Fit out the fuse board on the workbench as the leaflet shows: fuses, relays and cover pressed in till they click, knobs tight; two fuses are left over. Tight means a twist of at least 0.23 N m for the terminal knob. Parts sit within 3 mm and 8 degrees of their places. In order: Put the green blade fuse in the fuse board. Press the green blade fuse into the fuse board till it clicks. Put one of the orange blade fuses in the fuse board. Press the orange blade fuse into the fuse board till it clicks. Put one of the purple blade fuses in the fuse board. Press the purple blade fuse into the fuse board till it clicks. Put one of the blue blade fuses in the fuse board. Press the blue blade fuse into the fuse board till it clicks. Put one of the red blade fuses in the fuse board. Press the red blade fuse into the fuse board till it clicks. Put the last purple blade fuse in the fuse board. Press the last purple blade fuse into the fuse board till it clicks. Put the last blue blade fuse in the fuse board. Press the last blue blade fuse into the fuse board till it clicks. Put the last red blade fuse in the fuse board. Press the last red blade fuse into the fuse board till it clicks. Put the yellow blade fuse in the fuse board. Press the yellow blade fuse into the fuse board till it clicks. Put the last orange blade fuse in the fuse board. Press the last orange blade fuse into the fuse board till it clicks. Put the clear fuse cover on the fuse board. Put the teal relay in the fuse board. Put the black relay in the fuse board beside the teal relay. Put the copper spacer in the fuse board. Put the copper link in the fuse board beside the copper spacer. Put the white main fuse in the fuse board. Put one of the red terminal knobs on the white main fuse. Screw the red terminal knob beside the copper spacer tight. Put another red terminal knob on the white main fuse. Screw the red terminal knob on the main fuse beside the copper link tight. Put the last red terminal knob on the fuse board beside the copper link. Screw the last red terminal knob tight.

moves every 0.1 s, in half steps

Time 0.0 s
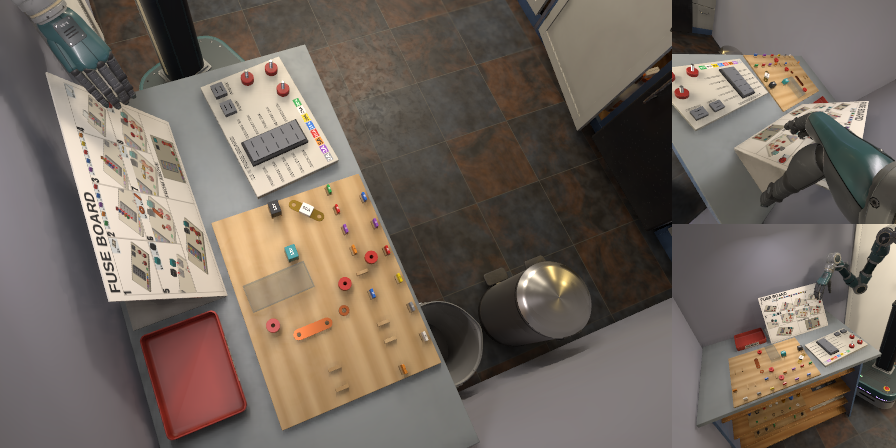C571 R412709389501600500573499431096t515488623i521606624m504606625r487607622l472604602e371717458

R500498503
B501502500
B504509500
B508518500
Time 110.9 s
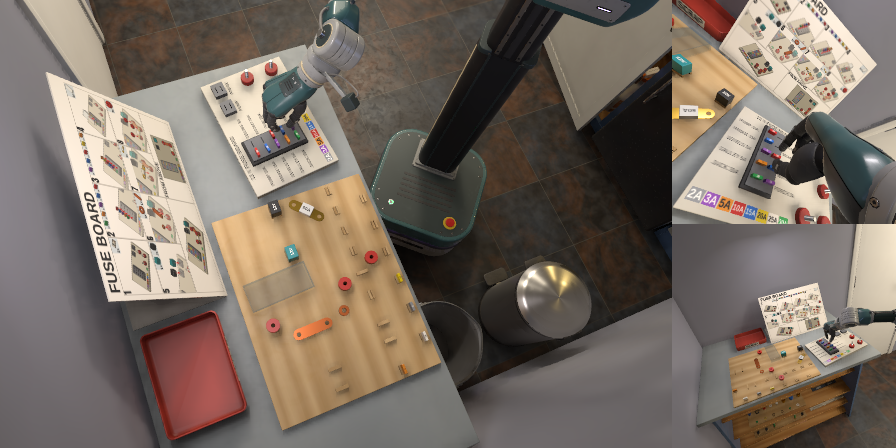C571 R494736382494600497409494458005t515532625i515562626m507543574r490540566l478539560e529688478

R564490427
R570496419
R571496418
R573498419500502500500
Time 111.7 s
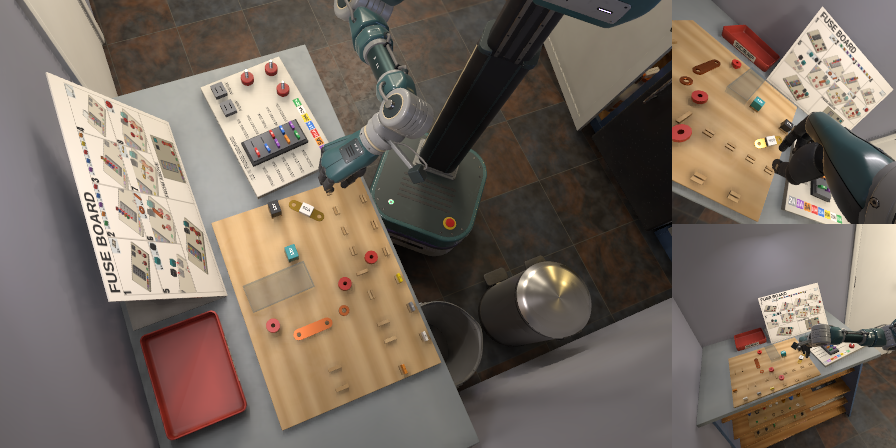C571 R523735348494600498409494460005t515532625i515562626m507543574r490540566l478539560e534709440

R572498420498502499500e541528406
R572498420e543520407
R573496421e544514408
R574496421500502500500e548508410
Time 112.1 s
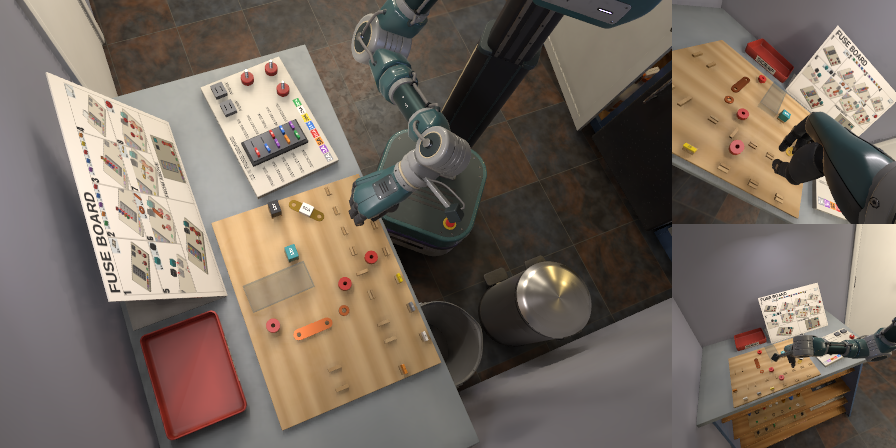C571 R538735330495600498408494461005t515532625i515562626m507543574r490540566l478539560e543714420

R572498420e549502413
R571500422
R566504426
R556522441498500499500
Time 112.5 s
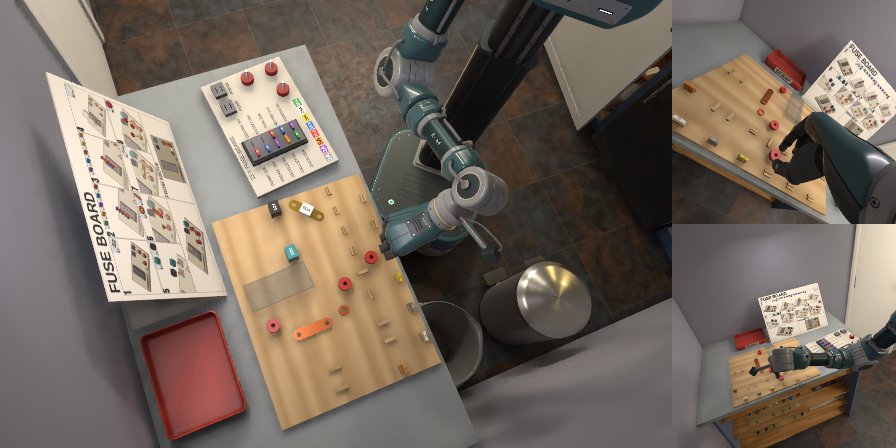C571 R552737314495600499408495462005t515532625i515562626m507543574r490540566l478539560e554713402

R541538456
R523548478
R509548491
R504540500500502500500
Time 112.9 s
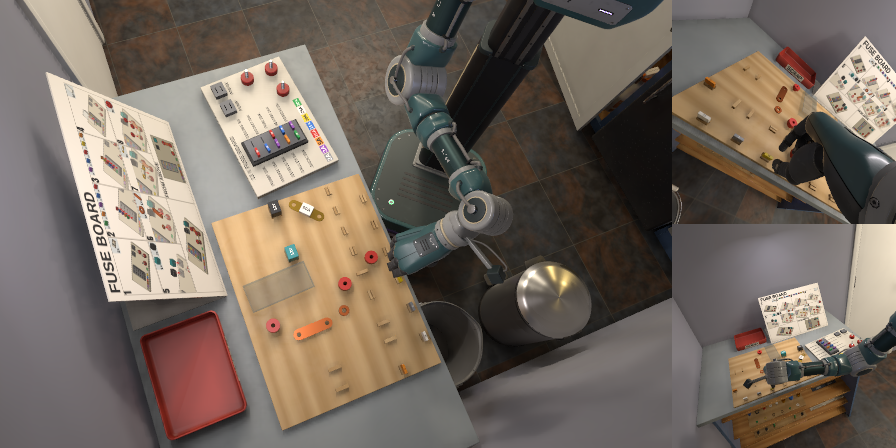C571 R556747310495600498408495462005t515532625i515562626m507543574r490540566l478539560e559714399

R504526502
R504512502
R502504501
hold
hold
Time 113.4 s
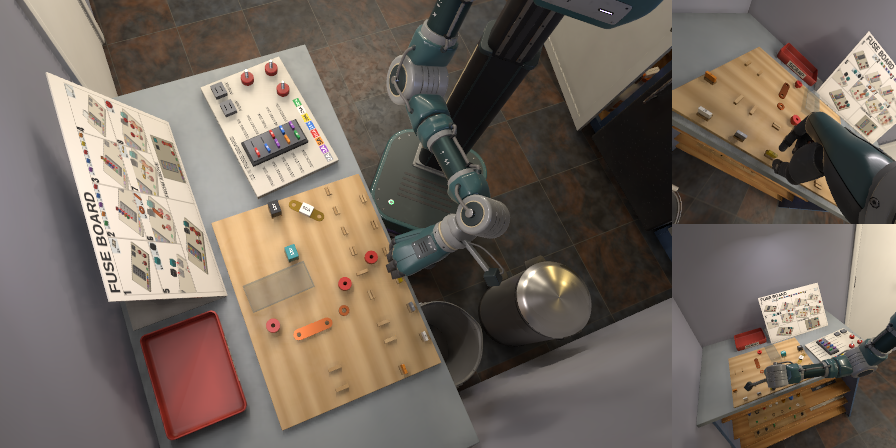C571 R556749310496600499407495463005t515532625i515562626m507543574r490540566l478539560e560714400

hold
R502508496
R501518494499498502500
R502520492
R501516494e496496495
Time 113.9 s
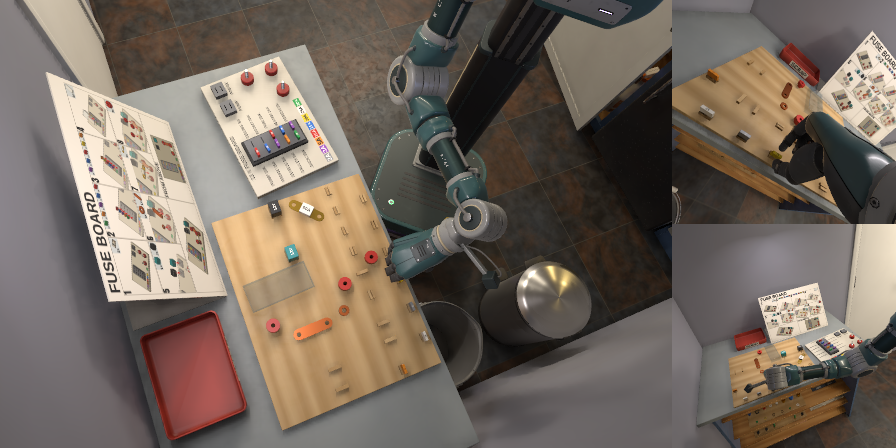C571 R556753308495600498408495462005t515532625i515562626m507543574r490540566l478539560e561714399

hold
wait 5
R504500502
hold
hold
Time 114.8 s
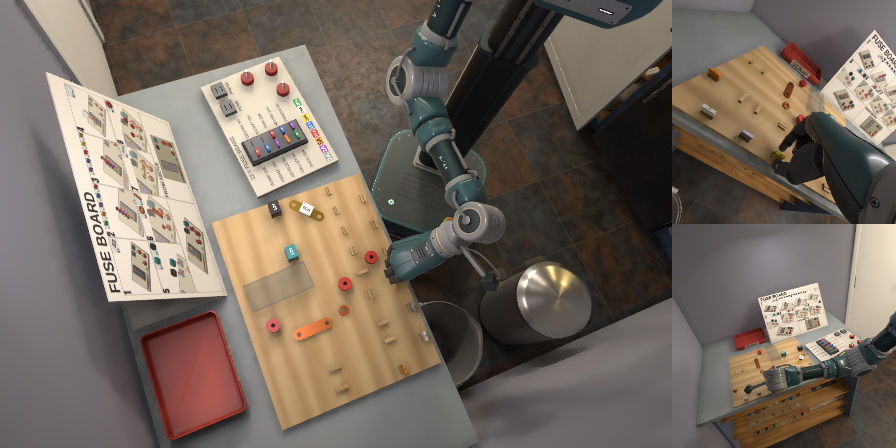C571 R556754308495600498408495462005t515532625i515562626m507543574r490540566l478539560e560714399

hold
Rt500505500i501494500
hold
Rt500505500i501494500
Rt499505500i500494500
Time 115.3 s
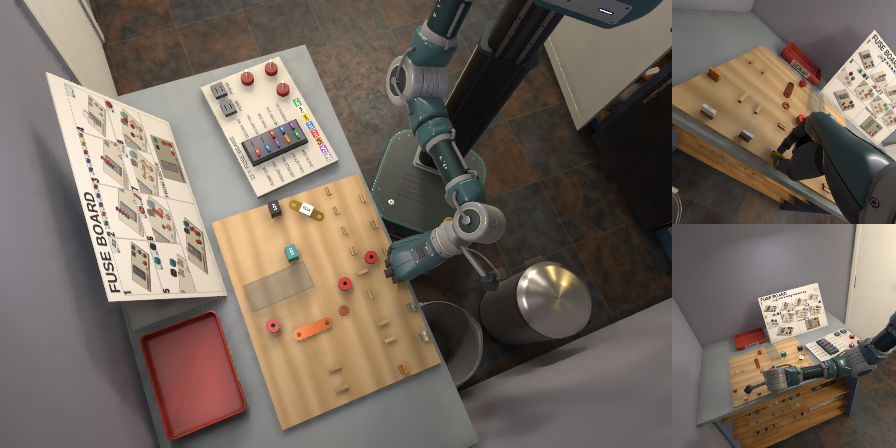C571 R556754308495600498408495462000t516537625i516556626m507543574r490540566l478539560e560714399

Rt499505500i500497500
Rt500502499i500496499
Rt501506497i502492497m500500499r500500499l501500499
Rt501509497i502489496m500500497r500500497l501500497
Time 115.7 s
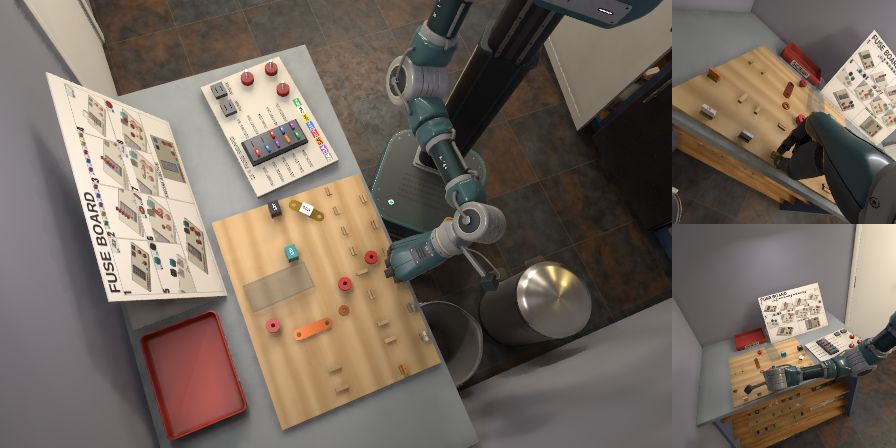C571 R556754308495600498408495462000t515538624i517555626m507543573r490540565l479539559e560714399

R504492502t501509497
R504478502m500500497r500500497l501500497
R501458503m500500497r500500497
R499438506m500500497l500500498
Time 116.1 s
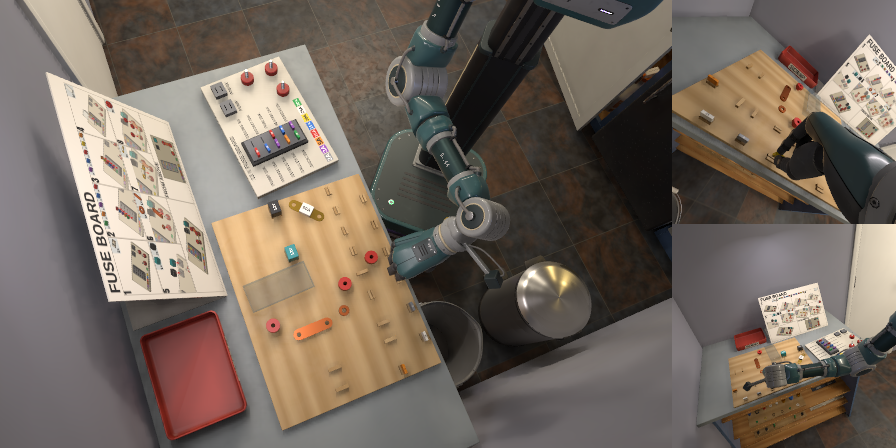C571 R556747308495600498408495462000t515539624i516554626m507543569r490540561l479539556e560713398

R486430518m500500497r500500497l500500498
R465434540500498500500
R443452560m500500497r500501497l500501498e444502545
R428478575e438502566
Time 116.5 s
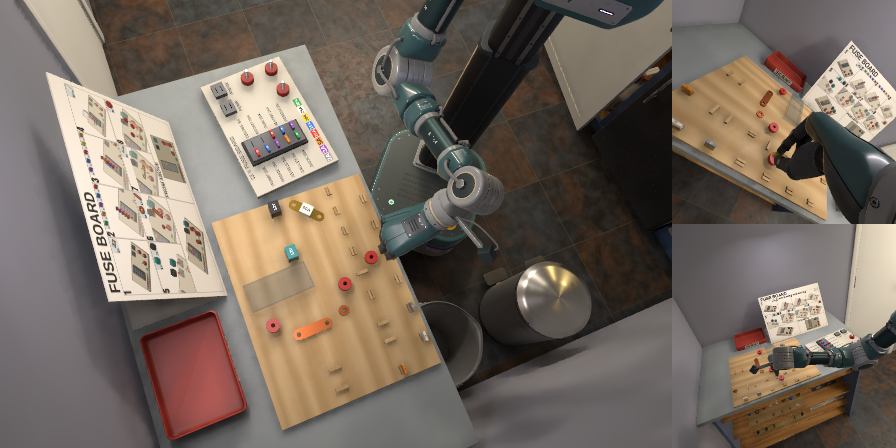C571 R547735317495600497408494461000t515539624i516554626m507543565r490541558l479540553e553713403

R422494579
R423500581500498500500m500501498r500501498l500501498
R424502580
R423502581
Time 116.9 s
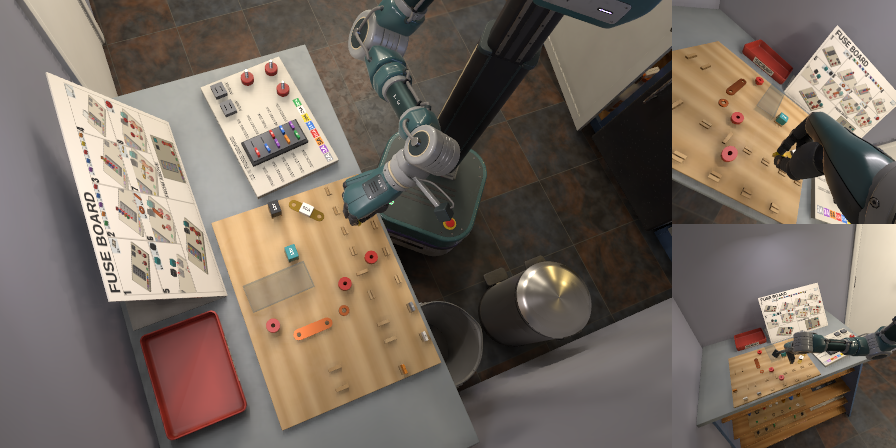C571 R529735334495600497409494460000t515539624i516554626m507544563r490542556l478541551e541713421

R421502580m500501499r499502499e447476592
R421502580502498501500
R421500580
R423500581
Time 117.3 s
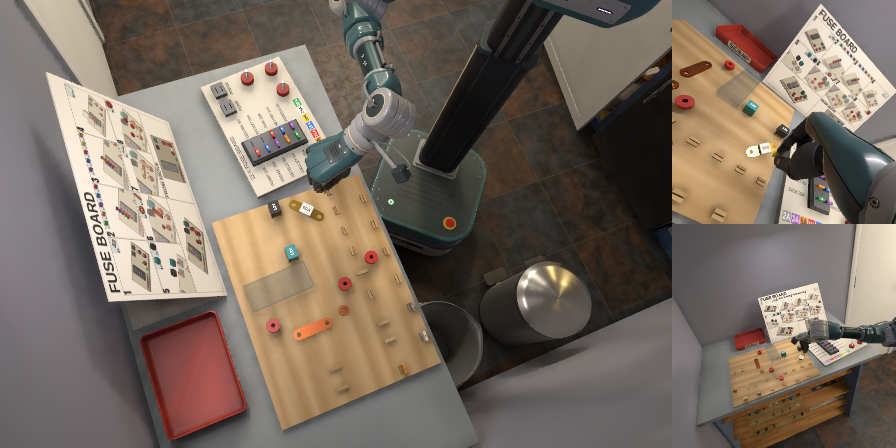C571 R512735351495600497409494459000t515539624i516554626m507545563r490543556l478541551e531707441

R423500581
R422502583
R423502581500498500500e474438592
R423500581
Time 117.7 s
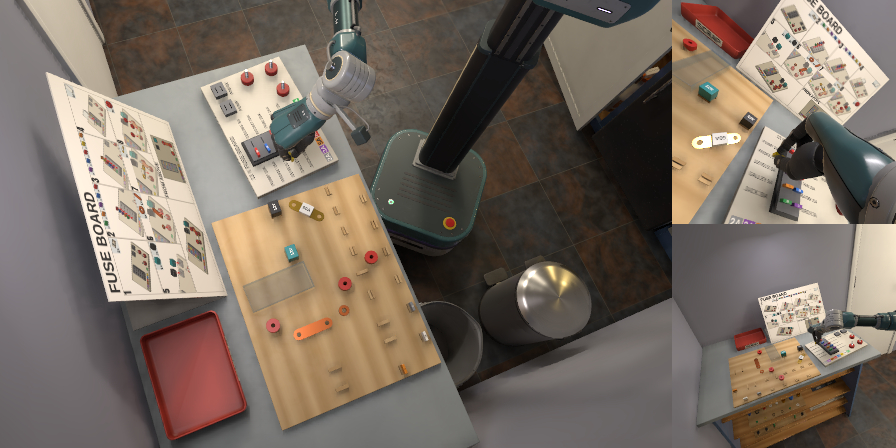C571 R495735368495600497409494458000t515539624i516554626m507545563r490543556l478541551e525696461

R428502575
R437508568
R449518554
R467530537
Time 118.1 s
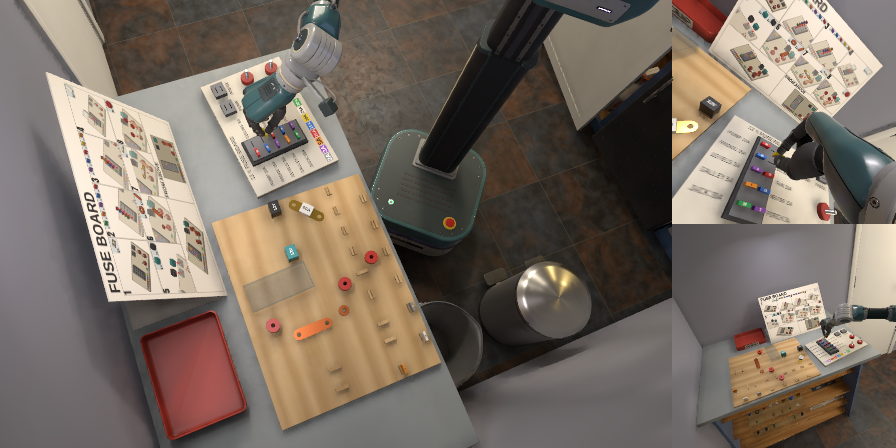C571 R482738381495600497409494458000t515539624i516554626m507545563r490543556l478541551e525688474

R483536518502498501500
R494532506
R502522501
hold
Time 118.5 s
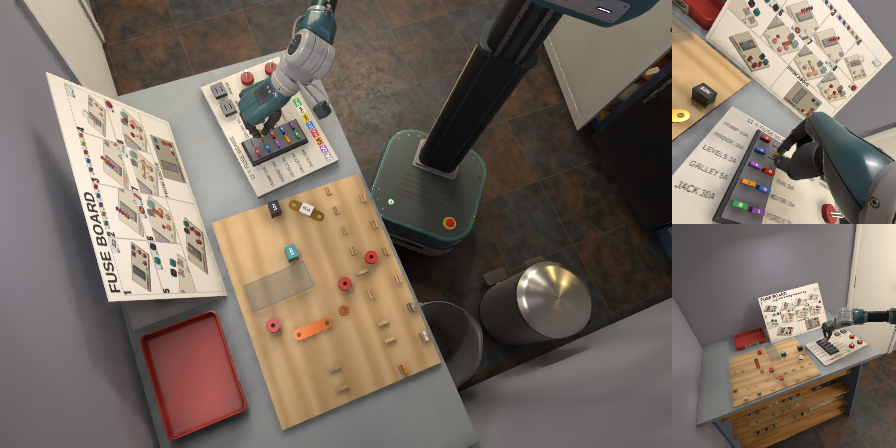C571 R481744383495600497410494457000t515539624i516554626m507545563r490543556l478541551e527689475

hold
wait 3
R501498498
hold
hold
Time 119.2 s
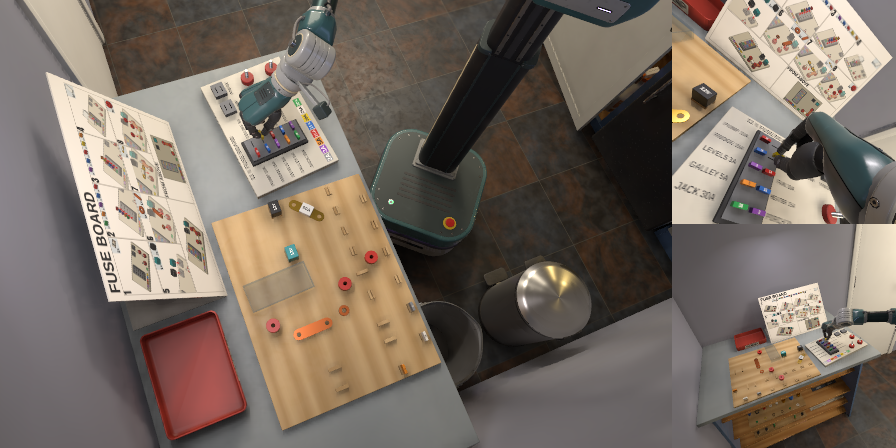C571 R480744383495600497410494457000t515539624i516554626m507545563r490543556l478541551e527689475

hold
R501504498
R502508496
hold
R503502499
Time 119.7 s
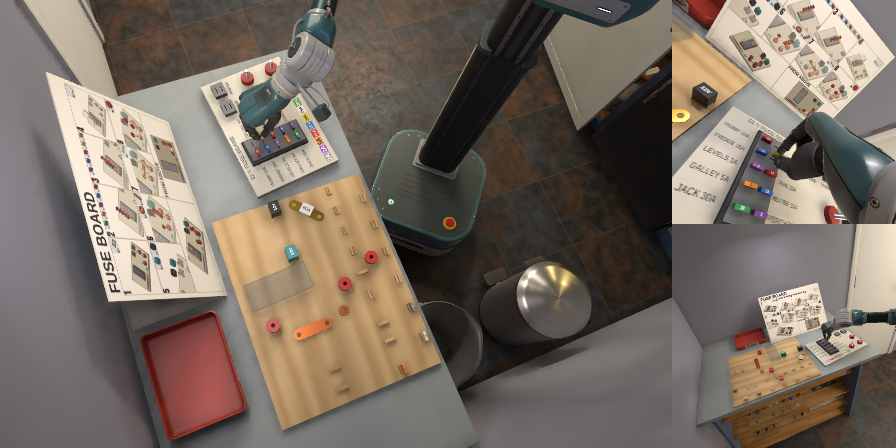C571 R480745382495600497410494457000t515539624i516554626m507545563r490543556l478541551e527689474

hold
Rt502508497
hold
hold
R506502501
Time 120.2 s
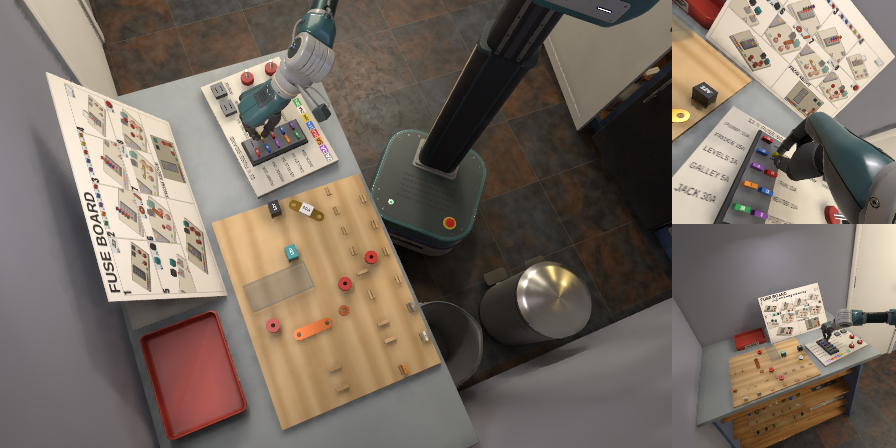C571 R480745382495600497410494457000t515539624i516554626m507545563r490543556l478541551e527689474

R507504504
R505506503
R502506501
R503506499
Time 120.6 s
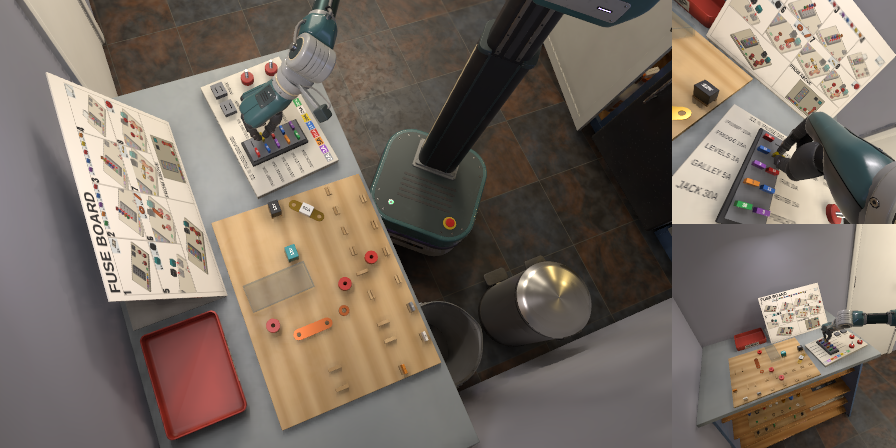C571 R481746382495600497410494457000t516539624i516554626m507545563r490543556l478541551e528690475

R503506499
hold
hold
hold
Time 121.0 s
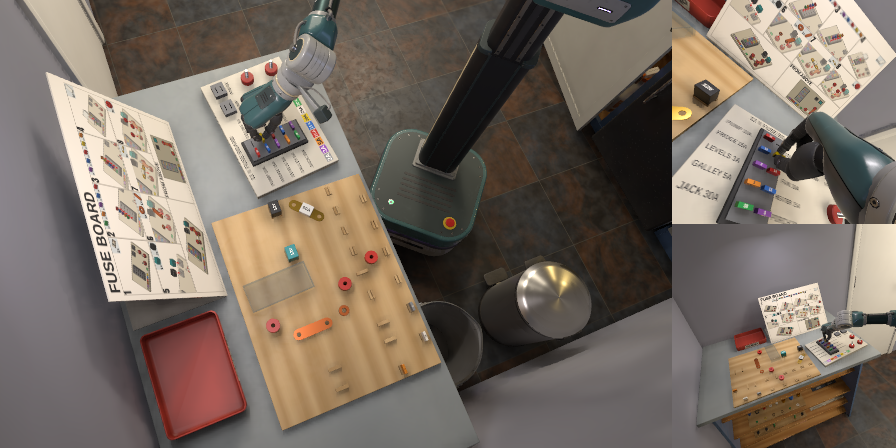C571 R481746382495600497410494457000t516539624i516554626m507545563r490543556l478541551e528690474

R503508504t502513496i502486494m500499501r500500501l500500501
R503510504t503518493i504480491e499498502
R502514501t503519493e500500500
R502516501m500500499r500500499l501500500e501502498
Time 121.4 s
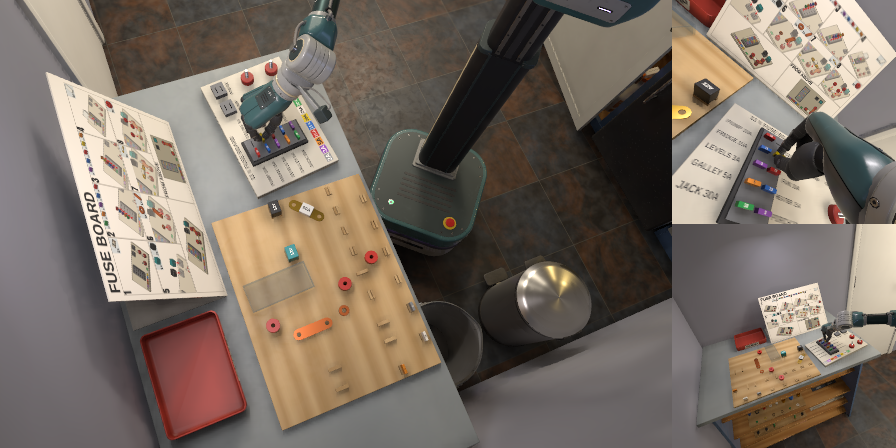C571 R481747382494600497410494457000t516539624i516554625m507544564r490543557l478541552e528690474

Re503502499
hold
R504506502
R504502500
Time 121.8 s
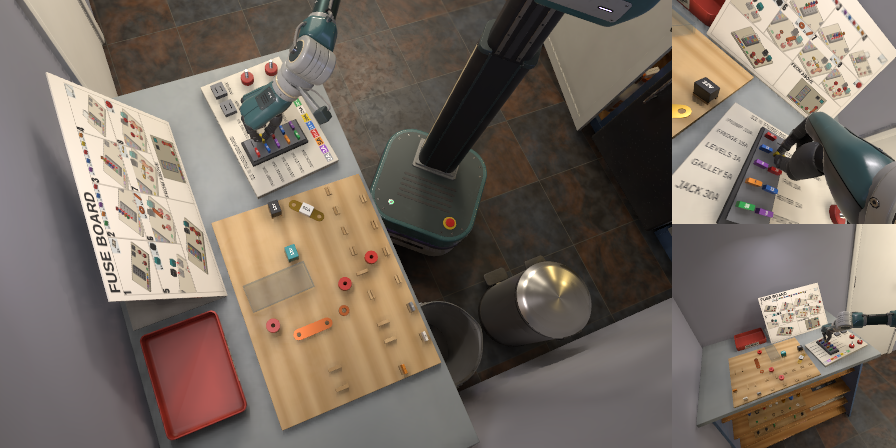C571 R481748382494600497410494457000t516540624i516554626m507545563r490543556l478541551e528690474

R503500499
hold
hold
Rt502514495i503485494
R502500501t501505498i501495498
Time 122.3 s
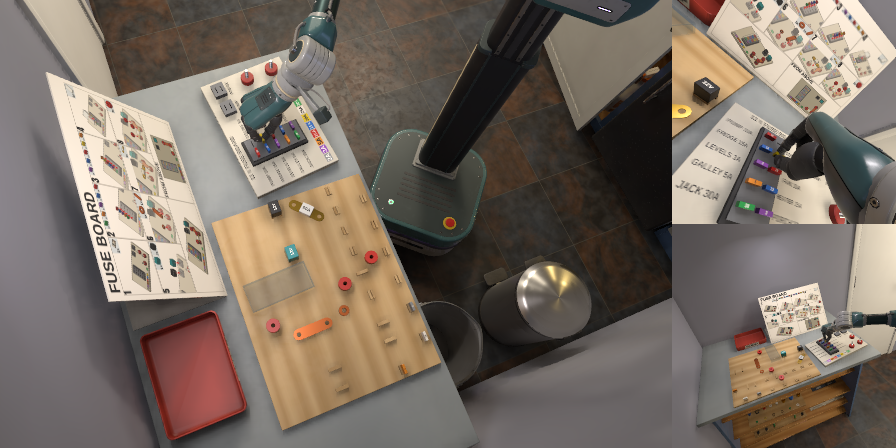C571 R481748382495600497410494457000t515539624i517554626m507545563r490543556l478541551e528690474

R502498501t500499500i500501500
Rt500499500
R503496499t500498500i500501500
R503492499t500498500i499502500
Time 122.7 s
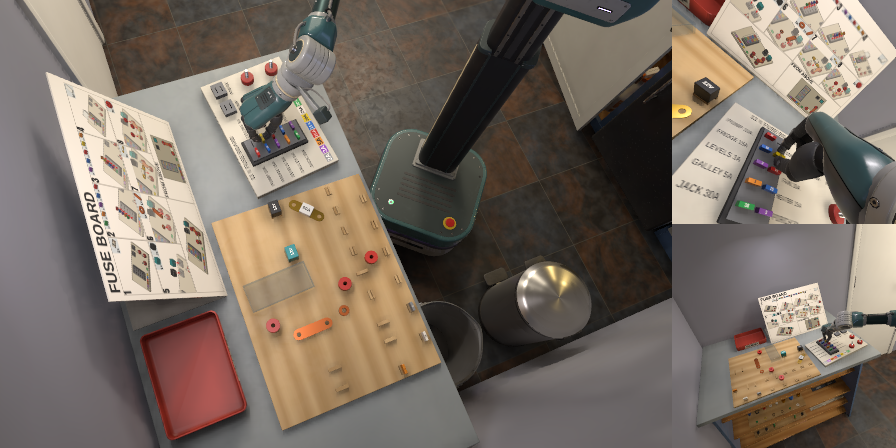C571 R481747382495600497410494457000t515537624i516556626m507545563r490543556l478541551e528690474

R502484501t500494500i499506499m500500502r500499501l500499501
R505478503t500495500r500499502l500499504
R516480508m500499507r500498506l500499503
R526490511m500499504r500499504l501499506
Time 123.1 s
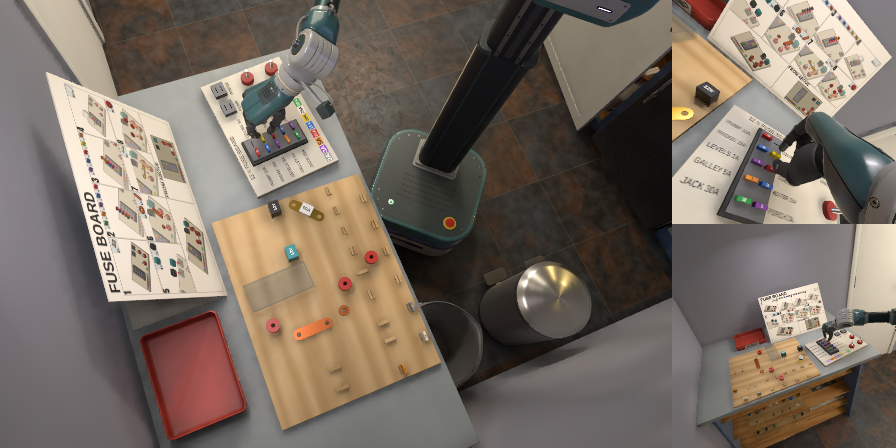C571 R483744383495600497410494457006t515532624i515562625m507544567r490541560l478540555e528689476

R520500509m500498505
R510508503m499499504r500498503l501499504
R503518499r500498503
R501522498m500500502r500499503
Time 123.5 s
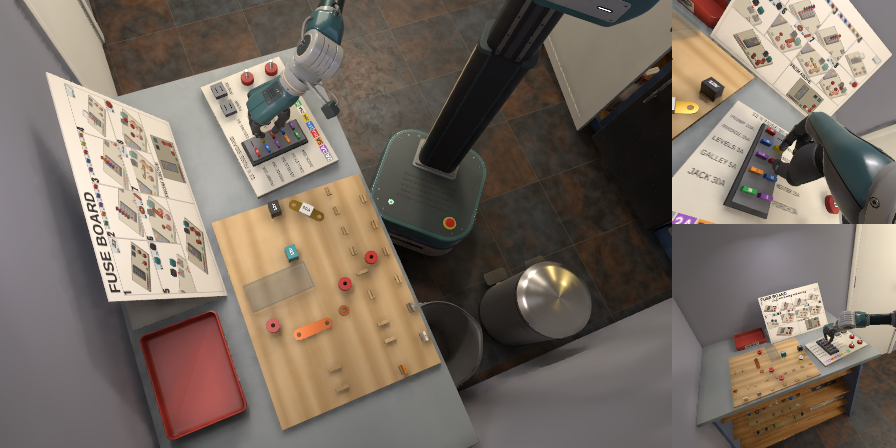C571 R484746384494600497410493457005t515532624i515562625m506542572r490539564l479539559e530690477

R503516499m500501502
R505514503i500500501
R504504502r500501501
R504492502i500500501m500501501r500501501e491490504
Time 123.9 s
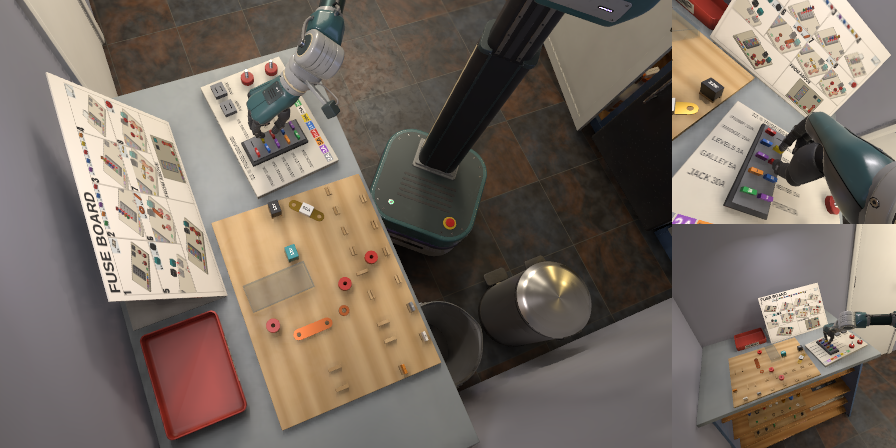C571 R484745384494600497410493457006t515532624i516562625m506543573r490540565l479539560e530690477

R502482501e488486505
R502474501e489486503
R504482500e494492503
Re497496501
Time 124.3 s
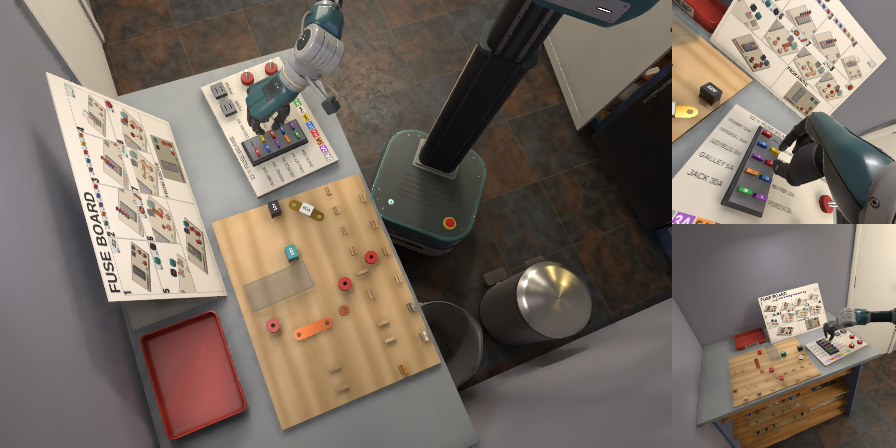C571 R484742384495600497410494457006t515532624i515562626m506544574r490540566l479539560e528688477

hold
hold
R502488501
R502474501
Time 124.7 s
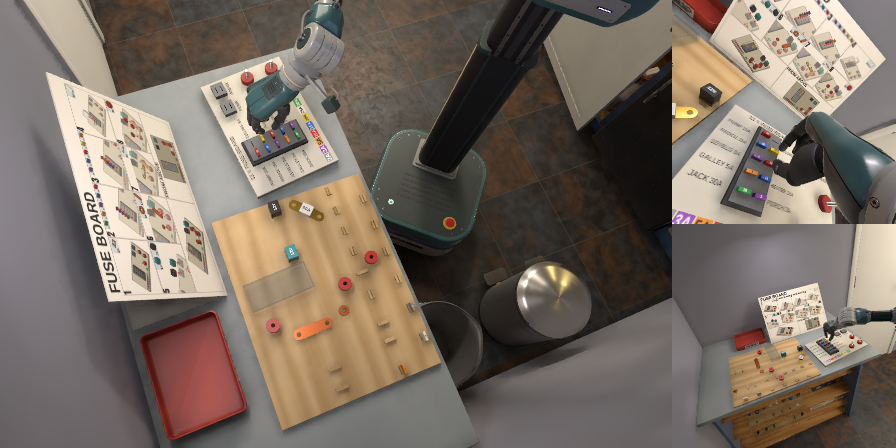C571 R484740384495600497410494457006t515532624i515562626m506544574r490540566l479539560e528687478

R500456500
R495444497502500496500
R480440491503500495500
R461446484503500495500e455466478
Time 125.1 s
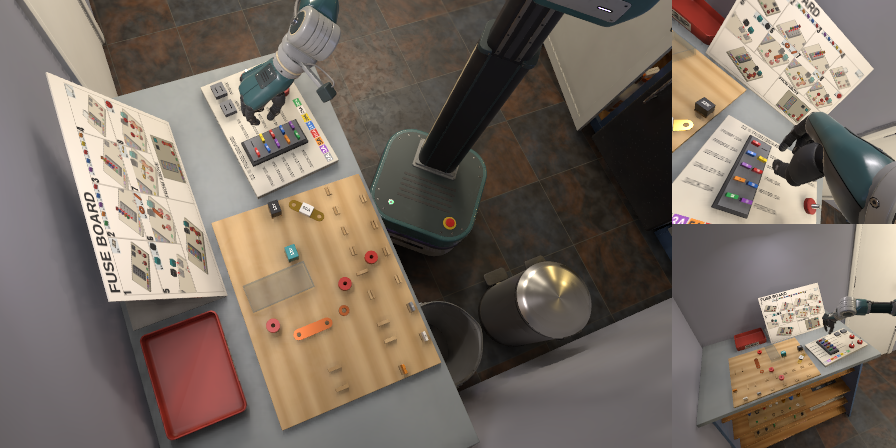C571 R481729383497600498410497457006t515532624i515562626m506544574r490540566l479539560e524683477

R449468480503500495500
R449490477
R459506483503500499500
R474510489
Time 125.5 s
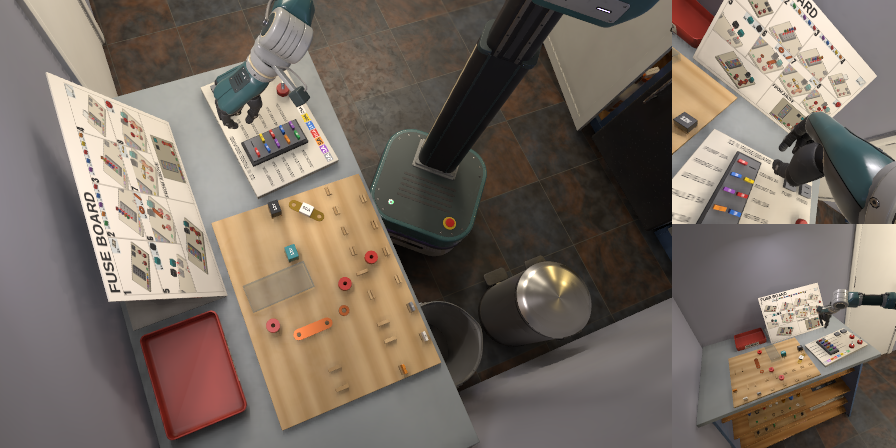C571 R471727379499600500410500457006t515532624i515562626m506544574r490540566l479539560e516679471

R489506494500500500500
R500502500
hold
hold
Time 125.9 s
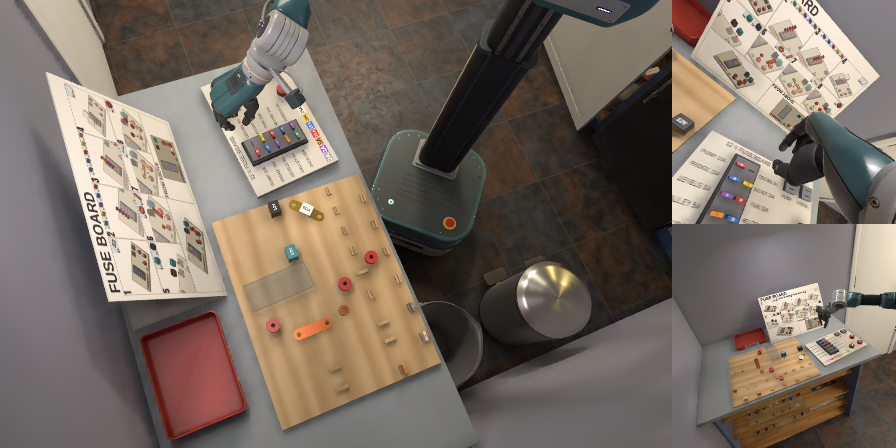C571 R470728379500600500410500457006t515532624i515562626m506544574r490540566l479539560e516679470

hold
hold
R503500499
R504500500
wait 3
R503500504
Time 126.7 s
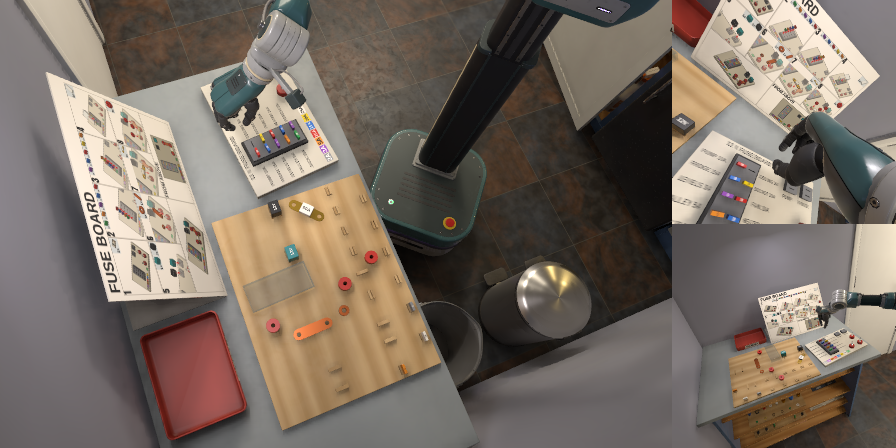C571 R470728379500600500410500457006t515532624i515562626m506544574r490540566l479539560e516679470

R503500511500502500500 B503500501
R503498520 B507501502
R502498526 B511502504
R503500529 B513503504
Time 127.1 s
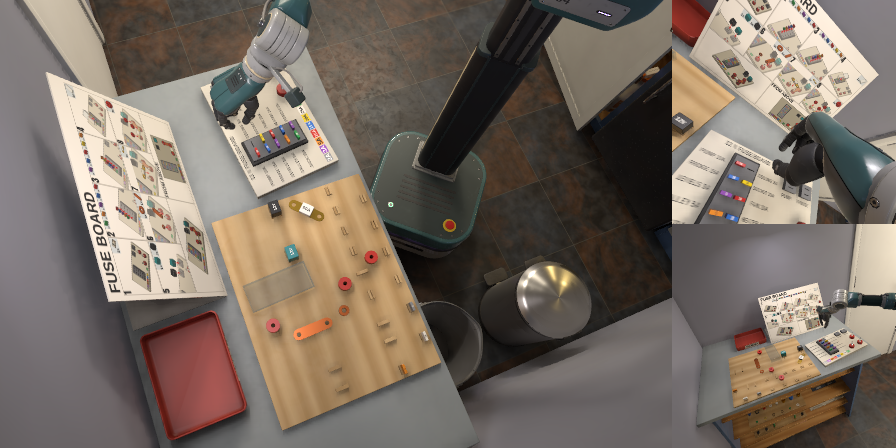C571 R470728379500600500410499457006t515532624i515562626m506544574r490540566l479539560e517679470

R505500532500502500500 B513502505
R504500534 B513502504
R503500531500502500500 B512502504
R504500525 B509502503
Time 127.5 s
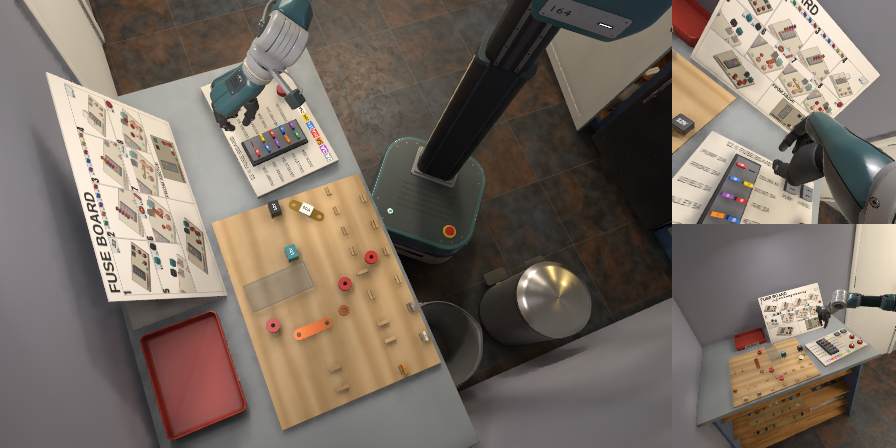C571 R470728378500600499410500457006t515532624i515562626m506544574r490540566l479539560e520680469

R503498515 B506501502
hold
hold
hold
